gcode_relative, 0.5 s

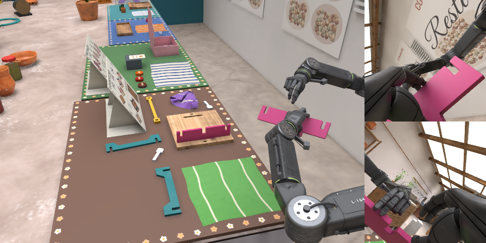R 502 -71 299, 0 71 -71, 1 71 71, 30, tips 12 18 104, 20 61 105, 5 61 105, -8 34 55, -18 33 50. L 435 -2 239, -1 -71 -71, 0 71 -71, 73, tips 13 3 105, 20 -83 106, 5 -82 105, -9 -36 47, -18 -35 43. Base. Camera 205 1015 851, 52 -68 -52, -80 -59 -2

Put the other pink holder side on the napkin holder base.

T1 G91 G1 X-0.2 Y-0.3 Z0.1 A0.0 B0.0 C0.0 S29.9
T2 G91 G1 X-0.2 Y-0.2 Z0.1 A0.0 B0.0 C0.0 S58.1
M100 (base) 50.2 -80.0 6.7
